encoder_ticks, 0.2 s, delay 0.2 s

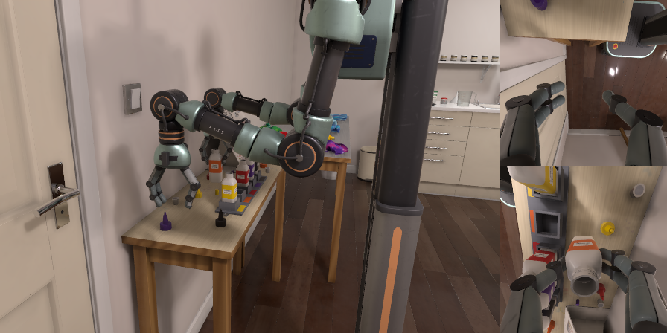R joints 14 4 88 4 -102 -11, 495 -266 141, 1 0 -100, 98 18 1, 40, tips 0 -28 144, 12 28 146, -12 28 146. L joints 4 -3 107 -3 -111 -1, 429 226 173, 0 0 -100, -100 1 0, 56, tips 0 37 145, 12 -36 147, -12 -36 147. Torso joints 893. Base. Camera 49 991 513, 23 -93 -28, -97 -25 2
2206,2099,3052,2097,892,1927,40,0,-28,144,12,28,146,-12,28,146,2091,2019,3265,2017,789,2033,56,0,37,145,12,-36,147,-12,-36,147,893,0,0,2048

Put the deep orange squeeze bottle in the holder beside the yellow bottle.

2055,2049,3227,2046,864,2032,25,0,1,132,12,3,138,-12,5,139,2092,2019,3263,2017,790,2033,56,0,38,145,12,-36,147,-12,-36,147,893,0,0,2048
